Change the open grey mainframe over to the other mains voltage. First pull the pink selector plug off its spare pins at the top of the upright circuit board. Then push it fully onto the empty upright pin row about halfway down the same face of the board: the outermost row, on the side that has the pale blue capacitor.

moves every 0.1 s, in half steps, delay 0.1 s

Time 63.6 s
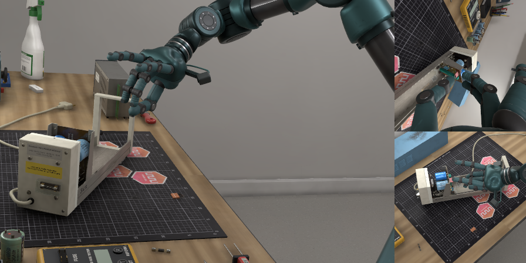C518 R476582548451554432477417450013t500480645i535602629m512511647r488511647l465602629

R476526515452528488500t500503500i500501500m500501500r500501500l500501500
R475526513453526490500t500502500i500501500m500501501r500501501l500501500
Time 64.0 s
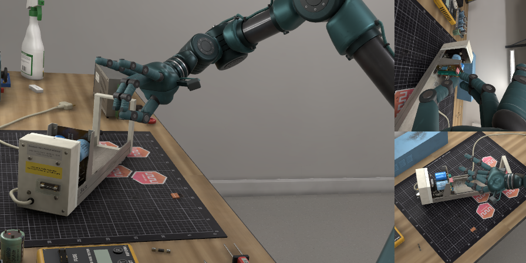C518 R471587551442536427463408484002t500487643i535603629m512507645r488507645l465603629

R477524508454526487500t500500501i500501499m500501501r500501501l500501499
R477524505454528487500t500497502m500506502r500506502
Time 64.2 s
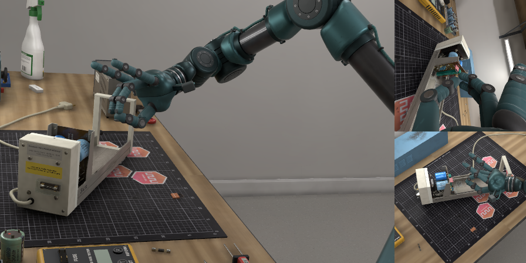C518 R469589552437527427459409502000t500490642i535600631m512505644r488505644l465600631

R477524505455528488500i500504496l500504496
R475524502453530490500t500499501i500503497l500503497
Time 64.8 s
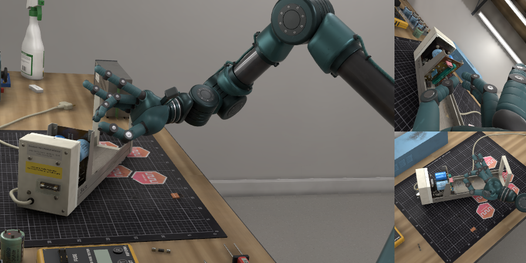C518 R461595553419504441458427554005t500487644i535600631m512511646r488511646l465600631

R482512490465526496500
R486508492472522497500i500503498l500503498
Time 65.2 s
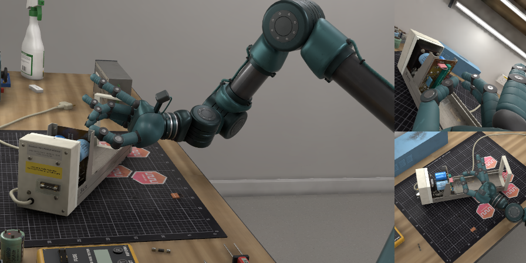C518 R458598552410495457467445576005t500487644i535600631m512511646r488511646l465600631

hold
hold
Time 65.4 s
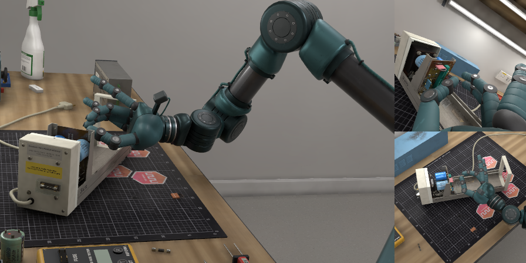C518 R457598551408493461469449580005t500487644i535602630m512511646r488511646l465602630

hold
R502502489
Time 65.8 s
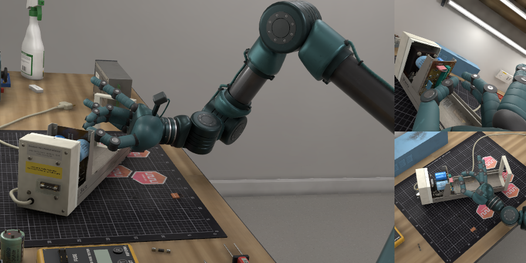C518 R457598550408493461470449581005t500487644i535602629m512511646r488511646l465602629

R506506468
R502504470
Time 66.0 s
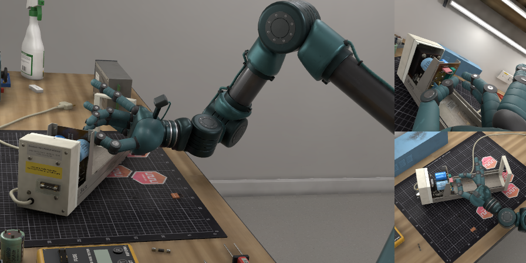C518 R458599546408493461470449581005t500487644i535602629m512511646r488511646l465602629

R498502475
R495498482
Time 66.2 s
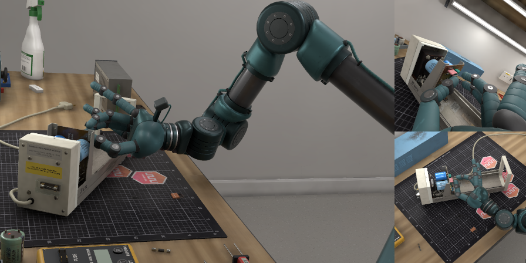C518 R458599544408493461470449581005t500487644i535602629m512511646r488511646l465602629

R496498486
hold
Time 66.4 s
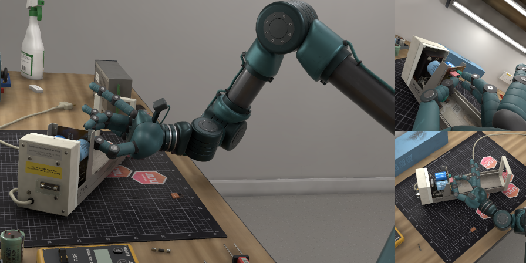C518 R457599542408493461470449581005t500487644i535602629m512511646r488511646l465602629

R500500496
hold
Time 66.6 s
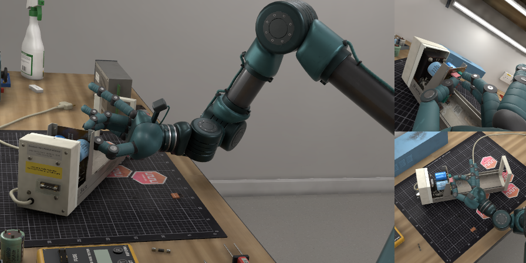C518 R457599541408493461470449581005t500487644i535602629m512511646r488511646l465602629

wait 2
R499498498t500503500m500497500r500497500
R501496497t500505500m500496500r500496500
R500496496m500496500r500496500
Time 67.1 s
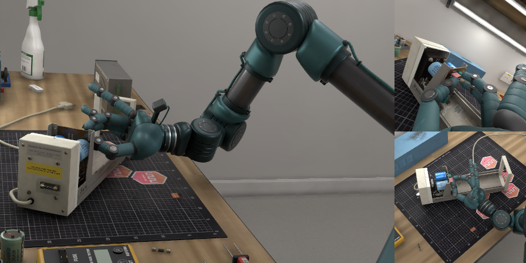C518 R457599541408493461470449581003t500488644i535602629m512510646r488510646l465602629

Rt500505500m500496500r500496500
Rt500504498m500498499r500498499
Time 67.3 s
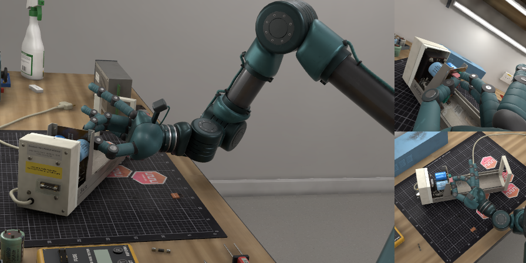C518 R457599541408493461470449581000t500490645i535602629m512507646r488507646l465602629

Rt500514493i500496504m500490495r500490495l500496504
Rt500524486i500494505m500481490r500482490l500494505
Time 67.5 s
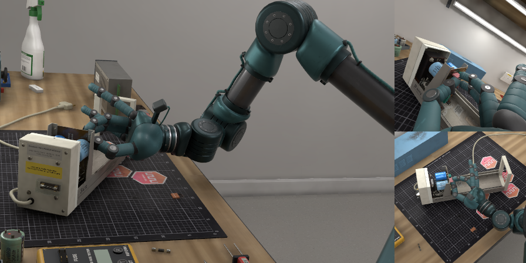C518 R457599541408493461470449581000t500490644i535602629m512506646r488505646l465602629

Rt500529481i500494505m500477487r500479488l500494505
Ri500494505m500480489r500482490l500494505
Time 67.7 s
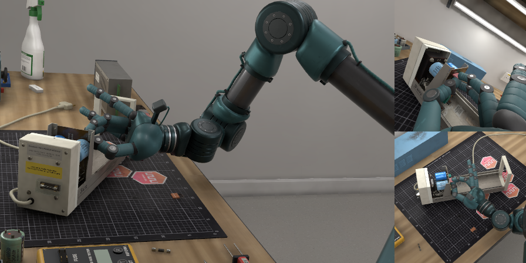C518 R457599540408493461470449581000t500493643i535598633m512502644r488500643l465598633

Ri500494505r500484491l500494505
Rt500527483i500493505l500493505
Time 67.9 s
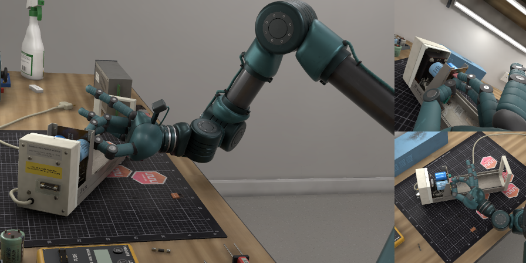C518 R457599540408493461470449581000t500493643i535596635m512502644r488499643l465596635

hold
hold
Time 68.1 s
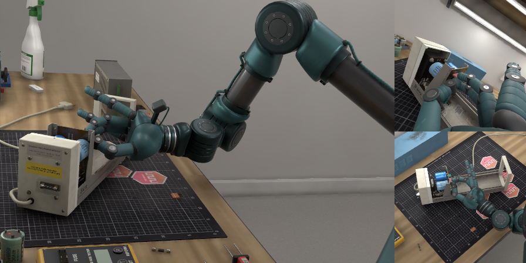C518 R457599540408493461470449581000t500493643i535591639m512502644r488499643l465591639

Ri500496503l500496503
R499496503i500495503l500495503
hold
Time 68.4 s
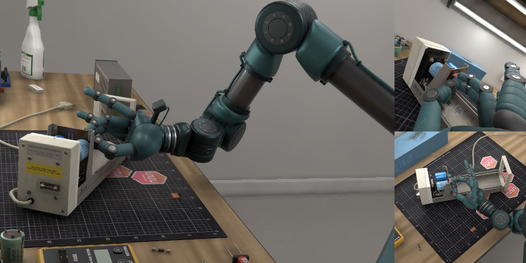C518 R457599540408493461470449581000t500493643i535589640m512502644r488499643l465589640

R500496504i500499500l500499500
R502496506i500499500l500499500
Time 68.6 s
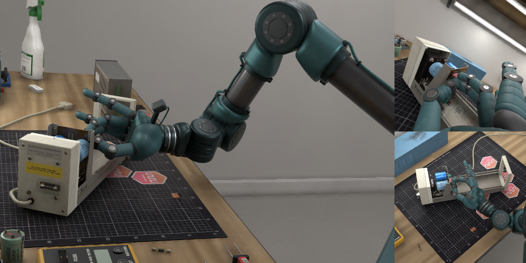C518 R457599541408493461470449581000t500493643i535585642m512502644r488499643l465585642

Ri500498501l500498501
R502496506i500496502l500496502
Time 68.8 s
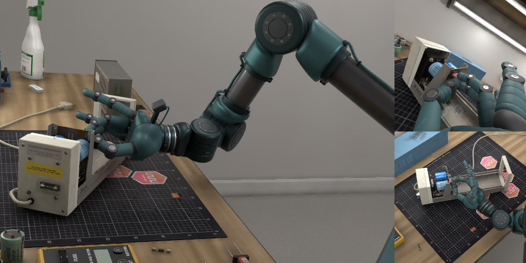C518 R457599541408493461470449581000t500494643i535585642m512501644r488499643l465585642

R503496508
R503496508
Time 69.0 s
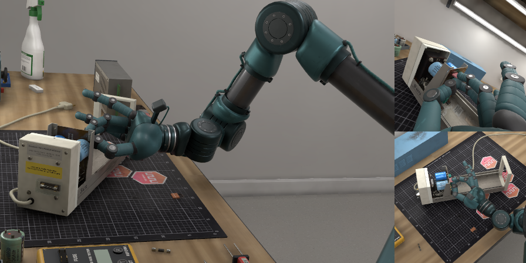C518 R457599541408493461470449581000t500494643i535582643m512501644r488499643l465582643

R504496510499502498500i500497501l500497501
R504496510
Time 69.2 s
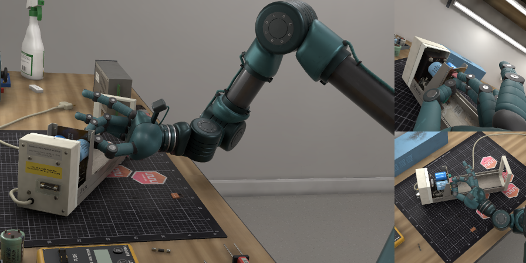C518 R457599541408493461470449580000t500494643i535581644m512501645r488499643l465581644

R505496511
R503496512i500498501l500498501
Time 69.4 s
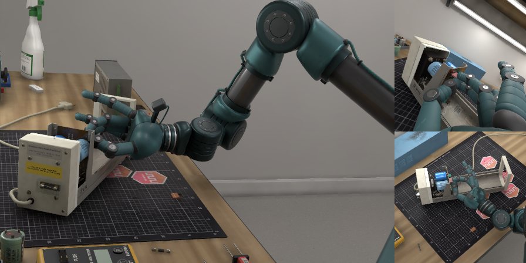C518 R457599541408494461470449581000t500493643i535579645m512501645r488499643l465579645

R503496512
R504498514
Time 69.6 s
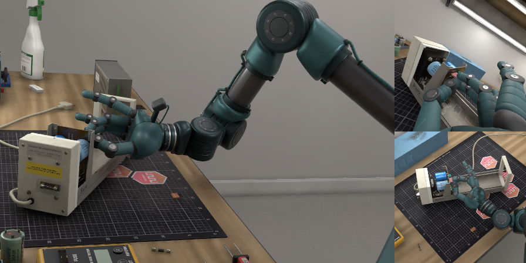C518 R457599542408494461470449581000t500493643i535578645m512501645r488499643l465578645

R505498516
R505498516
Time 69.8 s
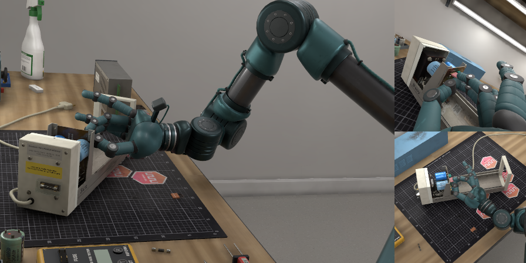C518 R457599542408494461470449581000t500493643i535578645m512501645r488499643l465578645

R504498514
R502502511m500488492
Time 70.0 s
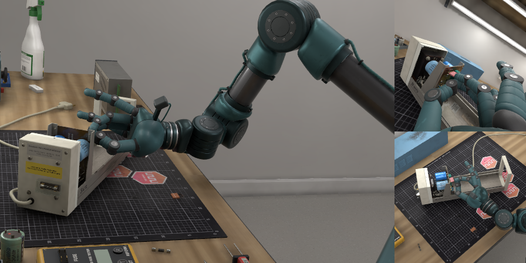C518 R458599544408493462470449581000t500496642i535577645m512496642r488500644l465577645

R501504513500500500500m500487492r500483490
R501504509
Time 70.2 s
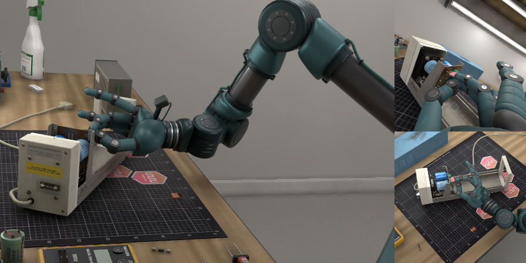C518 R458598545408493462470450581000t500498641i535577645m512494641r488501644l465577645

Rt500518489i500499500m500493496r500486493l500499500
Rt500513492i500496501m500497498r500490495l500496501
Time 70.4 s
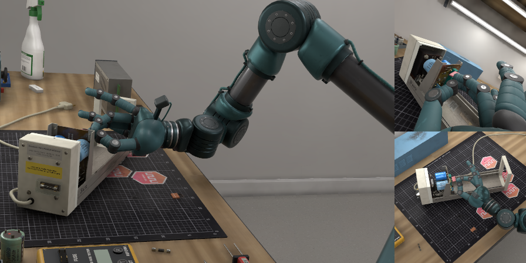C518 R458599546408493461470449581000t500498641i535577645m512494641r488501644l465577645

Rt500508496m500501501r500494498
Ri500499500l500499500
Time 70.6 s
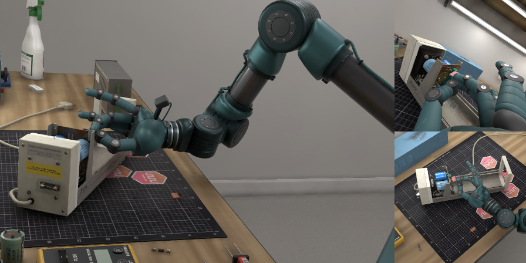C518 R458599546408493461470449581000t500497641i535575646m512494641r488502644l465575646

R502502499500500493500t500506497i500502500m500503501r500495498l500502500
R503502501498500482500t500504498i500503499m500504502r500496498l500503499
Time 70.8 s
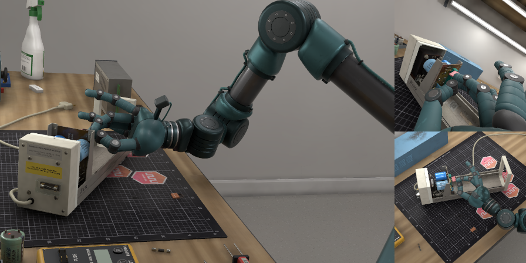C518 R458599546408494461470450581000t500497642i535574646m512494641r488503645l465574646

R507502500497502466500t500503499m500505503r500496499
R510506501495502451500
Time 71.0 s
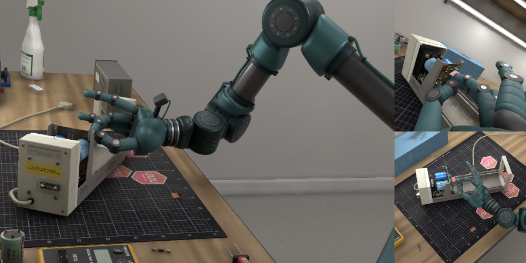C518 R458599546408500461466452581000t500497642i535576646m512494641r488503645l465576646

R513508499495504439500t500504498m500504502
R513512501494504435500t500506497i500501500m500502500r500495498l500501500
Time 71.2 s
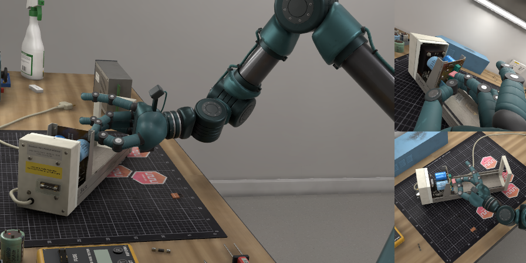C518 R459600546409515462459460582000t500496643i535577645m512496643r488503645l465577645

R513512499495506432500m500501500r500494497
R512514500495506432500t500507496r500493497
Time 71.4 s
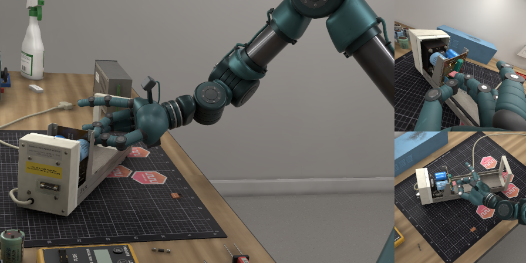C518 R461602546414533462453472583000t500497643i535577645m512497642r488503645l465577645

R511512498493506433500t500508496m500499500
R508514497494504435500
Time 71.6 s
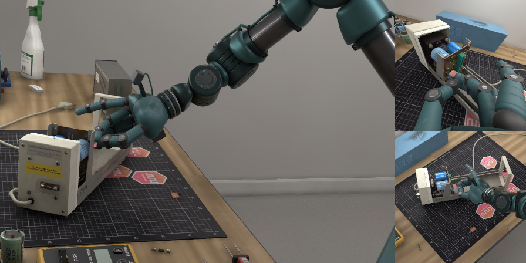C518 R462604545422551463449484585000t500497642i535578645m512497642r488503645l465578645

R506512494494504435500
R504512491493504433500t500507496
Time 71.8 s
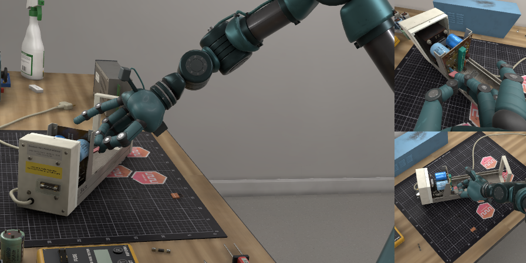C518 R463605545434565463449497586000t500497642i535578645m512496643r488503645l465578645

R502510492494504438500
R499508491495502447500m500500499
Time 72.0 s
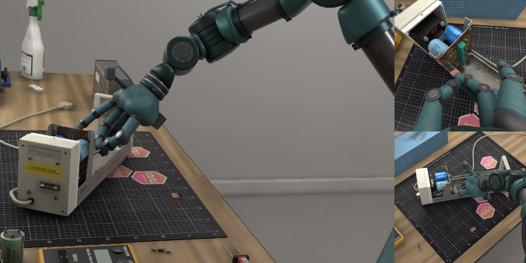C518 R464606545449577462451511587000t500498642i535578645m512496643r488503645l465578645

R497506492497500457500
R497504492497500469500
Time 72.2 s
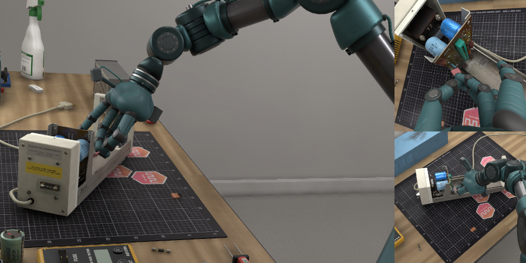C518 R464607544463584461455520587000t500497642i535578645m512497643r488503645l465578645

R498504494499500479500
Rt500504498m500501501r500495498
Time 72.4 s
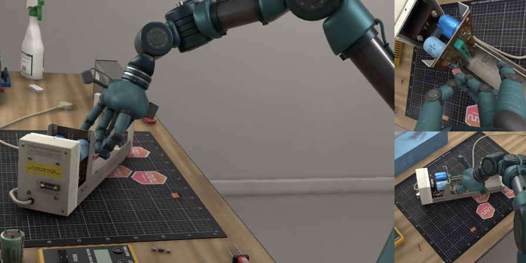C518 R464607543471587461457525587000t500498642i535578645m512497642r488503645l465578645

Rt500501499i500499500m500504502r500498499l500499500
Rt500499500i500500499m500505502r500499500l500500499
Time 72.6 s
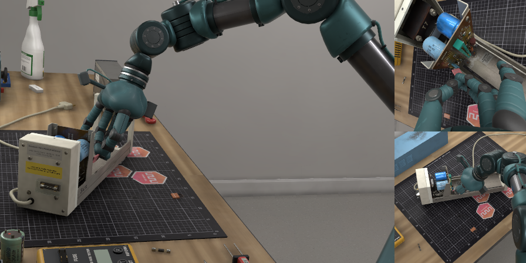C518 R464608543473588461458526587000t500497642i535578645m512497643r488503645l465578645

Ri500502499l500502499
Rt500501499m500503502r500497499
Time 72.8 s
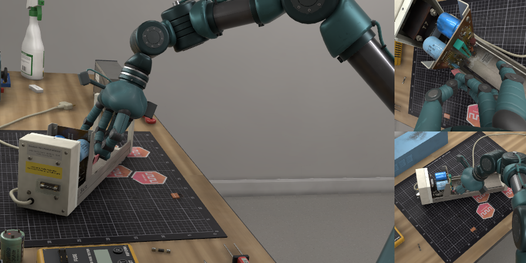C518 R464607543473588461458526587000t500497642i535577645m512498643r488504645l465577645

R499498503t500504498m500501501r500494498
R500498504i500499500l500499500
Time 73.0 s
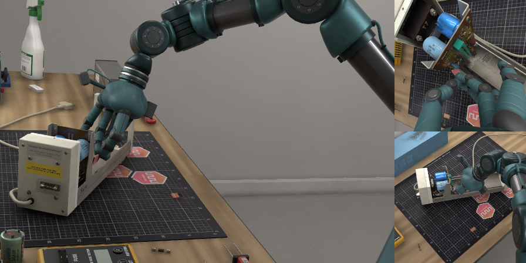C518 R464607543473588461457526587000t500497642i535579644m512498643r488504645l465579644

R502496506
R502496506
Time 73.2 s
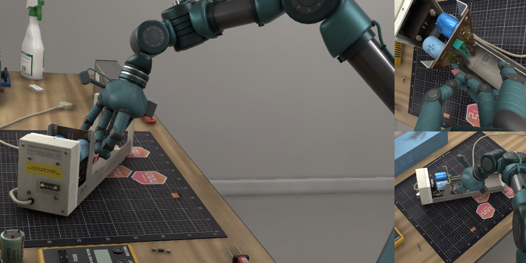C518 R464607544473588461457526587000t500497642i535578645m512497643r488503645l465578645

R500496504
R499498503
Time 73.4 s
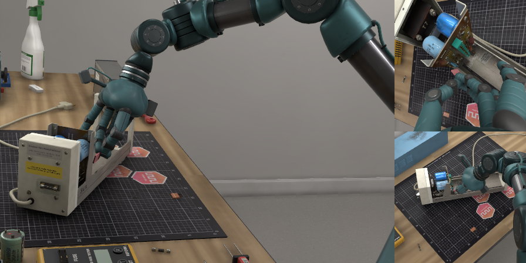C518 R464607544473588461457526587000t500497642i535578645m512497643r488503645l465578645

hold
hold
R496498500491496494500
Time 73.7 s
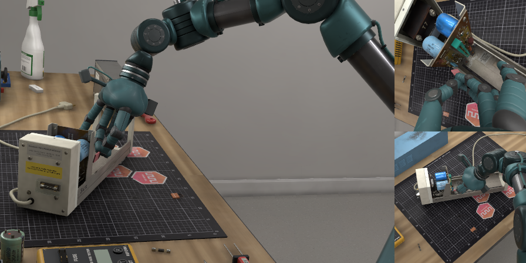C518 R464607544473588461457526587000t500497642i535578645m512497643r488503645l465578645

R491498501484494486500
R489502502480494484500t500506498m500501500r500494498
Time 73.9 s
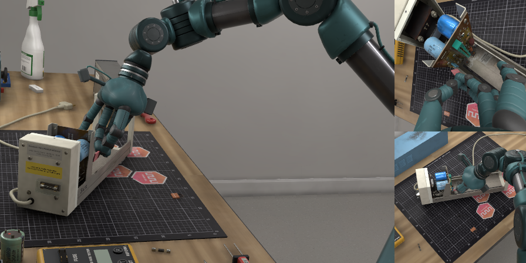C518 R464606544476587458457530585000t500497642i535578645m512497643r488503645l465578645

R490502499482494483500t500508496m500498499r500492496
R494504502488494489500t500510494m500496498r500490495
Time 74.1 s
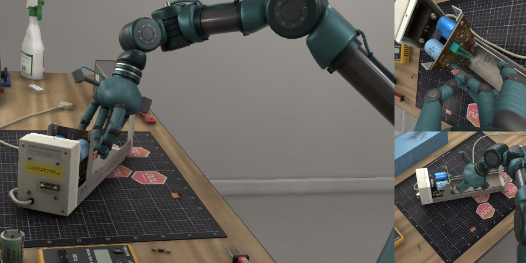C518 R463606544481586452457537582000t500497642i535578645m512498643r488503646l465578645

R495506503494496494500t500512493m500495497r500489494
Rt500511494i500499501r500490495l500499501
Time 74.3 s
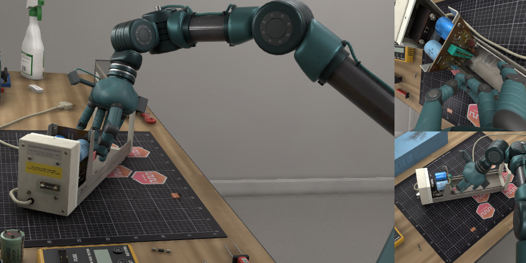C518 R462606544485585449457541580000t500498642i535578645m512497643r488503645l465578645

R496502500t500505498m500500499r500495498
R496500500t500504498m500501500
